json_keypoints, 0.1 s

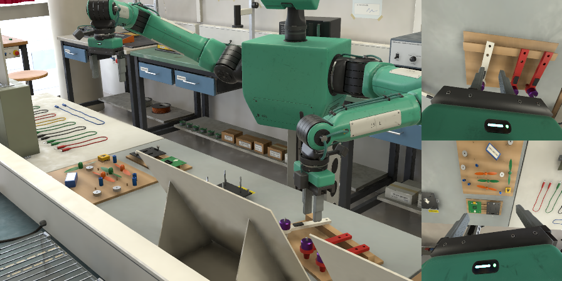R 536 -413 326, 0 0 -100, 0 -100 0, 110. L 611 334 74, 0 -1 -100, 54 84 0, 34. Base. Camera 1688 825 680, -76 -56 -33, -58 81 -4
{"right": {"points": [536.6, -413.4, 446.0, 536.3, -348.3, 326.0, 536.3, -478.3, 325.9]}, "left": {"points": [611.1, 334.9, 194.0, 625.6, 357.0, 73.9, 596.7, 311.4, 74.1]}, "base": [0.0, 0.0, 0.000]}

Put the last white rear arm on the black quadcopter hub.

{"right": {"points": [536.5, -413.8, 446.0, 536.2, -348.6, 326.1, 536.2, -478.6, 325.9]}, "left": {"points": [602.0, 321.2, 194.2, 617.4, 343.1, 74.1, 585.4, 299.7, 74.2]}}
